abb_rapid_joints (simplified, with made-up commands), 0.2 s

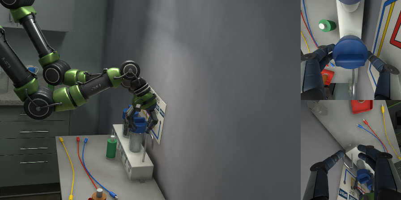R joints -8 27 95 -15 -84 -160, 664 -171 315, 0 0 -100, -96 28 0, 34, tips 0 -26 146, 12 24 146, -12 25 147. L joints -17 27 77 -17 -68 -154, 677 71 217, 0 0 -100, 99 14 0, 71, tips 0 44 145, 12 -44 146, -12 -44 146. Torso joints 758. Base. Camera 541 -1306 881, 12 92 -36, 99 -7 13
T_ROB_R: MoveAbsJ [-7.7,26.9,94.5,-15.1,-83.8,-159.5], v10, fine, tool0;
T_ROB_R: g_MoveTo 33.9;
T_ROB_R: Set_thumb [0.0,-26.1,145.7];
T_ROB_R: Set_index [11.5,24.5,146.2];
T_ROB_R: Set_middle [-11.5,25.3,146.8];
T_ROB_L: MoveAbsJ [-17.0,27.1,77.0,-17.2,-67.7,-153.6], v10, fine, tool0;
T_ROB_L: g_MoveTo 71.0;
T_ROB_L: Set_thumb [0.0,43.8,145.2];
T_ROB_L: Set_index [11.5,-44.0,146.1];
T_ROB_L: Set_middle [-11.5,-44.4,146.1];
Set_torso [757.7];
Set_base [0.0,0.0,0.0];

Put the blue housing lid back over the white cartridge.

T_ROB_R: MoveAbsJ [-7.8,26.7,94.8,-15.2,-83.9,-159.4], v10, fine, tool0;
T_ROB_R: g_MoveTo 34.4;
T_ROB_R: Set_thumb [0.0,-26.0,145.8];
T_ROB_R: Set_index [11.5,24.6,146.2];
T_ROB_R: Set_middle [-11.5,26.1,146.7];
T_ROB_L: MoveAbsJ [-17.1,27.3,77.5,-16.9,-68.3,-154.1], v20, fine, tool0;
T_ROB_L: g_MoveTo 56.3;
T_ROB_L: Set_thumb [0.0,8.5,136.2];
T_ROB_L: Set_index [11.5,-17.2,141.5];
T_ROB_L: Set_middle [-11.5,-16.6,141.4];
Set_base [-0.1,0.1,0.0];
